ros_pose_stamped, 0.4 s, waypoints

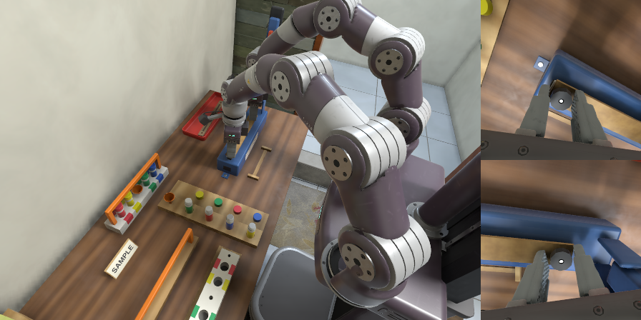R 493 -292 95, 0 -7 -100, 42 -91 6, 34. L 471 -83 95, -1 0 -100, 41 -91 0, 30. Base. Camera 208 466 730, 26 -61 -75, -88 -46 8
right_pose: {position: {x: 0.4927, y: -0.2915, z: 0.0947}, orientation: {x: 0.976, y: 0.213, z: -0.007, w: 0.034}}
right_gripper: {position: 0.0337}
left_pose: {position: {x: 0.4708, y: -0.0832, z: 0.0949}, orientation: {x: -0.977, y: -0.211, z: 0.003, w: 0.000}}
left_gripper: {position: 0.0301}
base: {forward: 0.0000, left: 0.0000, turn_left: 0.000}

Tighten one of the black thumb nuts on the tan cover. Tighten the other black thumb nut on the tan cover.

right_pose: {position: {x: 0.4925, y: -0.2905, z: 0.0951}, orientation: {x: 0.925, y: 0.377, z: -0.009, w: 0.042}}
right_gripper: {position: 0.0370}
left_pose: {position: {x: 0.4714, y: -0.0811, z: 0.0944}, orientation: {x: -0.927, y: -0.376, z: 0.002, w: -0.003}}
left_gripper: {position: 0.0368}
base: {forward: 0.0002, left: 0.0000, turn_left: 0.000}
